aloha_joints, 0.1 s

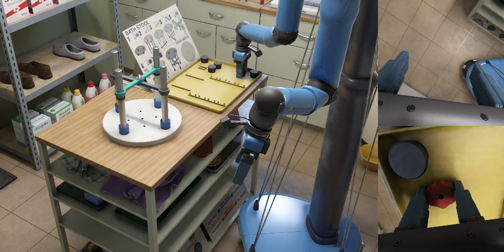R joints 70 -3 82 0 -78 -36, 191 -520 19, 0 -1 -100, 55 83 -1, 40. L joints 44 -3 118 11 -101 124, 379 450 231, 30 4 -95, -24 -96 -12, 94. Torso joints 842. Base. Camera 595 1431 1047, -6 -83 -56, -100 8 -1
[0.771, -0.048, 2.059, 0.185, -1.756, 2.162, 1.00, 1.218, -0.052, 1.423, -0.004, -1.359, -0.633, 0.42, 0.842, 0.000, 0.000, 0.000]

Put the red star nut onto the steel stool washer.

[0.770, -0.048, 2.059, 0.185, -1.756, 2.162, 1.00, 1.216, -0.052, 1.427, -0.003, -1.365, -0.632, 0.01, 0.842, 0.000, 0.000, 0.000]
